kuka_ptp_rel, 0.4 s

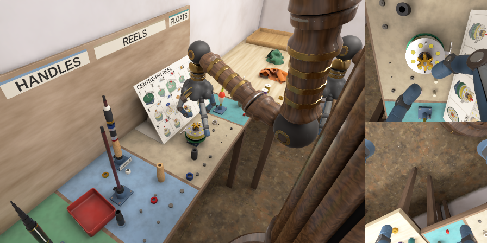R joints 37 27 -88 105 28 -104 -32, 505 7 185, 0 0 -100, 0 100 0, 195, tips 0 -110 179, 109 0 179, 0 109 179, -109 0 179. L joints -73 15 124 115 -13 -106 -113, 380 493 157, 0 0 -100, -54 84 0, 30, tips 0 25 164, 143 0 160, 0 -25 164, -145 0 158. Torso joints 565. Base. Camera -391 301 764, 74 24 -63, 31 -95 0

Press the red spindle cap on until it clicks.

L: GRIP(190.3)
L: SET_thumb({thumb_x 0.0, thumb_y 77.2, thumb_z 11.2})
L: SET_index({index_x -32.9, index_y 0.0, index_z 19.0})
L: SET_middle({middle_x 0.3, middle_y -73.7, middle_z 11.9})
L: SET_ring({ring_x 33.0, ring_y 0.0, ring_z 19.1})
